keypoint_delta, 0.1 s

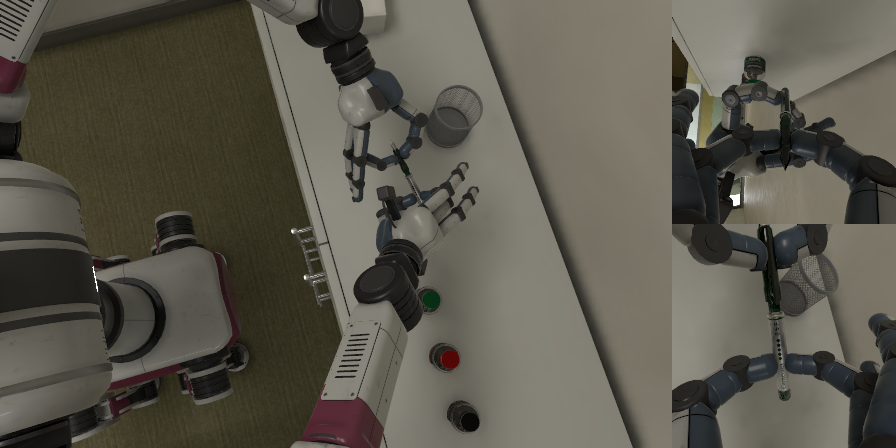R 138 791 202, 30 60 74, 83 -54 11, 4, tips 0 -14 128, 23 77 145, 0 8 130, -23 77 145. L 101 750 244, 47 57 -68, 84 -6 53, 4, tips 0 13 129, 23 -78 145, 0 -9 130, -23 -87 141. Camera 918, 0 98 19, 100 0 0

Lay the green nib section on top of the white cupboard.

R500500500504497500496502499t500506497i500500500m500487492r500500500 L498497503497497496503503505t500494496i500500500m500510495r500500500
